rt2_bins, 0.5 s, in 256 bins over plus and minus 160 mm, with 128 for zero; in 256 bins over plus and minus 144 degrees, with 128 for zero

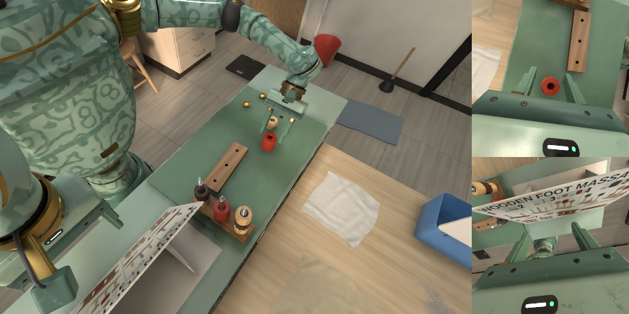R 476 -181 1191, 0 0 -100, 0 -100 0, 80. L 523 310 986, 2 -56 -83, -100 -2 -1, 53. Base. Camera 678 -137 1552, -29 47 -84, 82 58 4

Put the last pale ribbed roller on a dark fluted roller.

0 128 128 128 128 128 128 70 100 208 117 128 128 128 132 128 128 128
